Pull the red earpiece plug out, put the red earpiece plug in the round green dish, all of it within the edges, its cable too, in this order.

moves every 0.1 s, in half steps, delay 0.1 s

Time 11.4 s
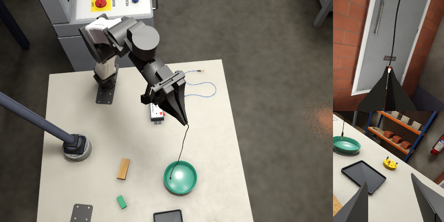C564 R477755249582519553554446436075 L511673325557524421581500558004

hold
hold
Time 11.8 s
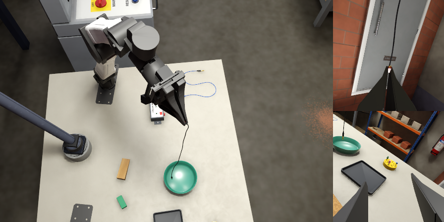C564 R477755249582519553554446436075 L511673325557524421581500558004

hold
hold
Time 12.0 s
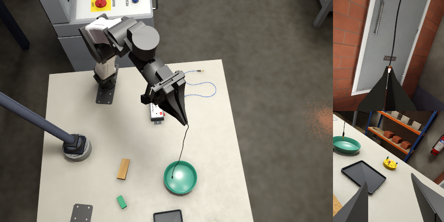C564 R477755249582519553554446436075 L511673325557524421581500558004

hold
hold
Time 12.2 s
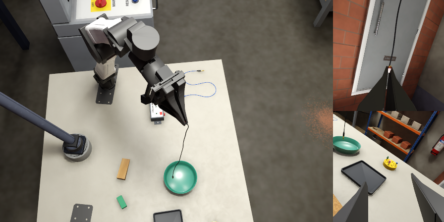C564 R477755249582519553554446436075 L511673325557524421581500558004

hold
hold
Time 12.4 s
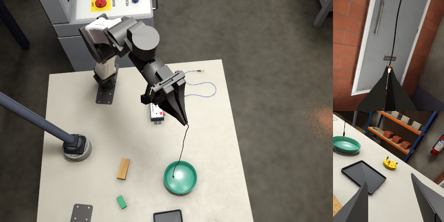C564 R477755249582519553554446436075 L511673325557524421581500558004

hold
hold
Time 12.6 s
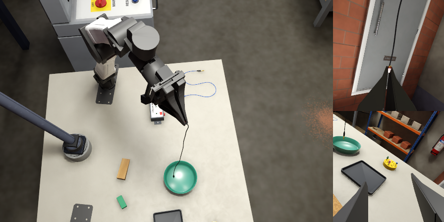C564 R477755249582519553554446436075 L511673325557524421581500558004

hold
hold
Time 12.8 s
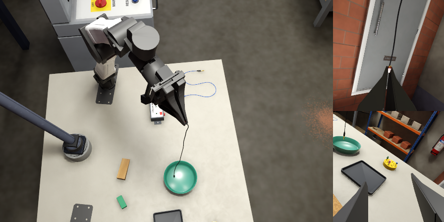C564 R477755249582519553554446436075 L511673325557524421581500558004

hold
hold
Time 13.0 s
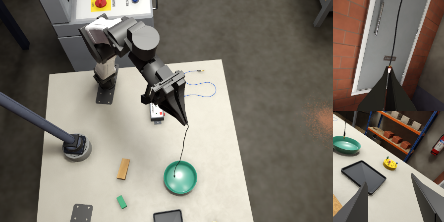C564 R477755249582519553554446436075 L511673325557524421581500558004

hold
hold
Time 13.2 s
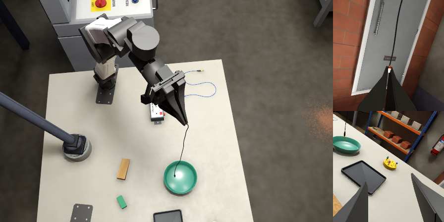C564 R477755249582519553554446436075 L511673325557524421581500558004

hold
hold
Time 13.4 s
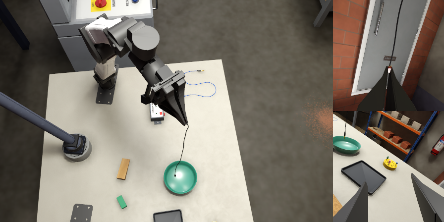C564 R477755249582519553554446436075 L511673325557524421581500558004

hold
hold
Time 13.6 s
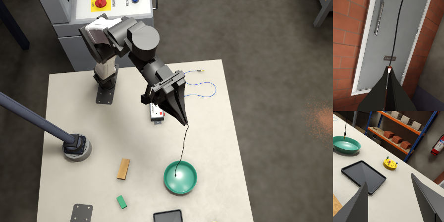C564 R477755249582519553554446436075 L511673325557524421581500558004

hold
hold
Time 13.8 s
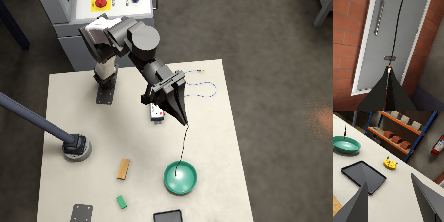C564 R477755249582519553554446436075 L511673325557524421581500558004

hold
hold
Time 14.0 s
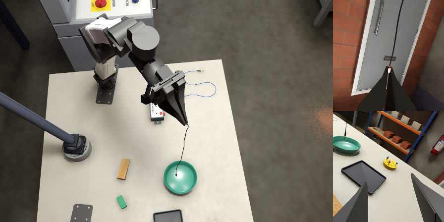C564 R477755249582519553554446436075 L511673325557524421581500558004

hold
hold
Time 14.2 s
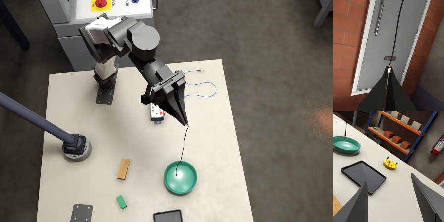C564 R477755249582519553554446436075 L511673325557524421581500558004

hold
hold
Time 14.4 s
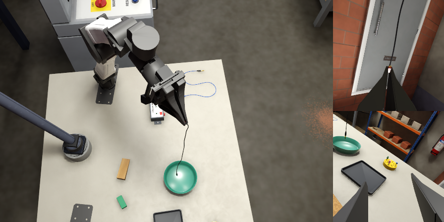C564 R477755249582519553554446436075 L511673325557524421581500558004

hold
hold
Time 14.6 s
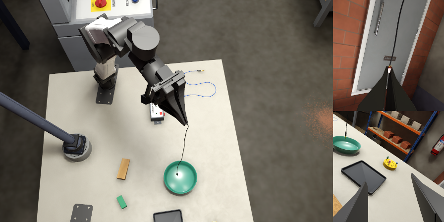C564 R477755249582519553554446436075 L511673325557524421581500558004

hold
hold
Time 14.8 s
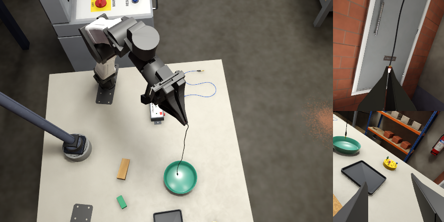C564 R477755249582519553554446436075 L511673325557524421581500558004

hold
hold
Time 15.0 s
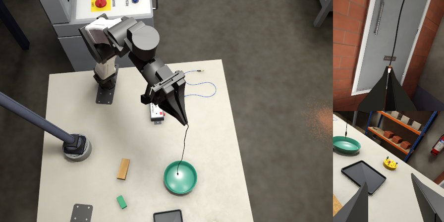C564 R477755249582519553554446436075 L511673325557524421581500558004

hold
hold
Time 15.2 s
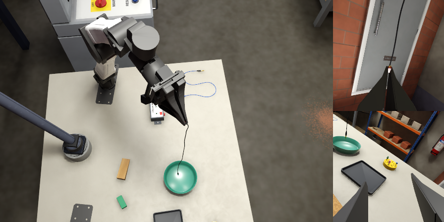C564 R477755249582519553554446436075 L511673325557524421581500558004

hold
hold
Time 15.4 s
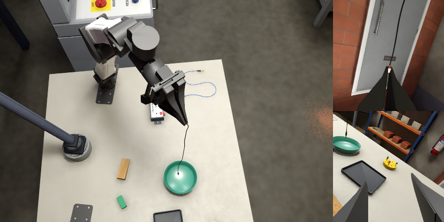C564 R477755249582519553554446436075 L511673325557524421581500558004

hold
hold
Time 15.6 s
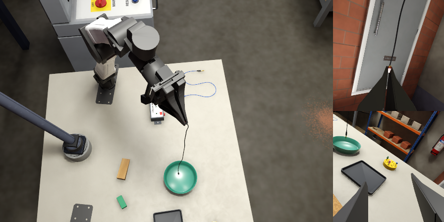C564 R477755249582519553554446436075 L511673325557524421581500558004

hold
hold
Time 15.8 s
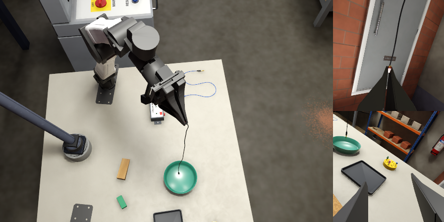C564 R477755249582519553554446436075 L511673325557524421581500558004

hold
hold
hold
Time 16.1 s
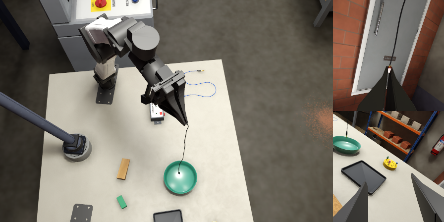C564 R477755249582519553554446436075 L511673325557524421581500558004

hold
L501522502505500504500
L499546503512500509500
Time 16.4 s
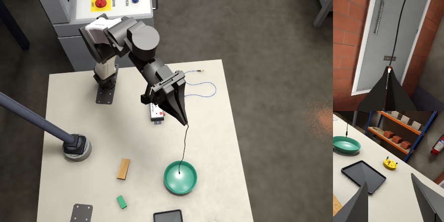C564 R477755249582519553554446436075 L511674325557524421581500558004

L495562498516500512500
L492560498516498512500
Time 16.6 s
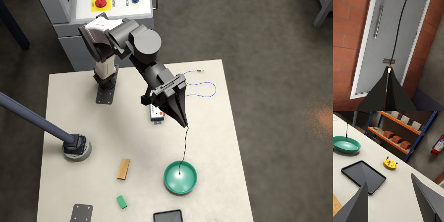C564 R477755249582519553554446436075 L511679325556530422581500558004

L491554496516498512500
L488548495516500512500
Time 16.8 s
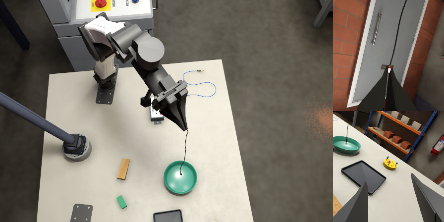C564 R477755249582519553554446436075 L511684324555536424581500559004

L483546491513500511500
L479546487513500511500
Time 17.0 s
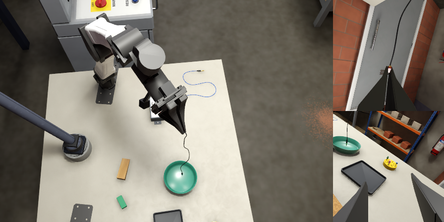C564 R477755249582519553554446436075 L509688324553541426581500558004

L478546485513500511500
L478546485513498511500
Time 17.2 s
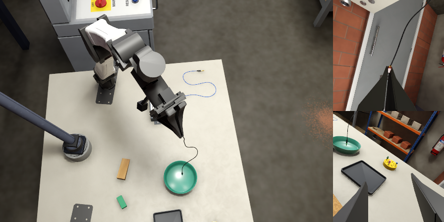C564 R477755249582519553554446436075 L507692322552545427581500558004

L476548486515498510500
L473550488516498512500
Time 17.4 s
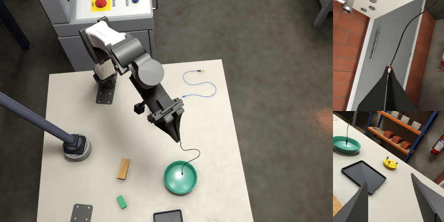C564 R477755249582519553554446436075 L505696321551550430581500558004

L474550490516500512500
L475552491514500513500
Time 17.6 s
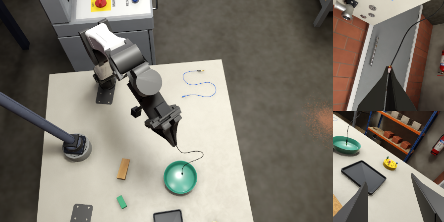C564 R477755249582519553554446436075 L503700320549555432581500558004

L477556492513500511500
L481558495515498510500
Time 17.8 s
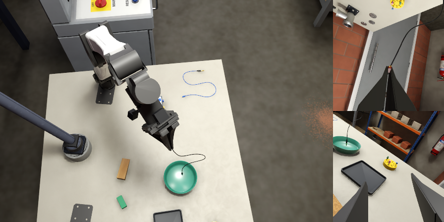C564 R477755249582519553554446436075 L501705319547559434581500558004

L484554495512498509500
L486554496512498509500
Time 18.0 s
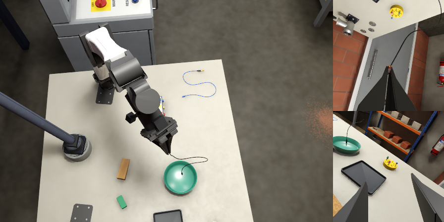C564 R477755249582519553554446436075 L499710318545563437581500558004

L487554498512500509500
L487546498511500508500
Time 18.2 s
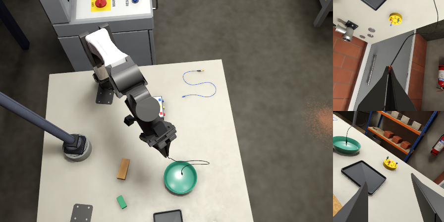C564 R477755249582519553554446436075 L497715318543567440581500558004

L492532498
L496516497
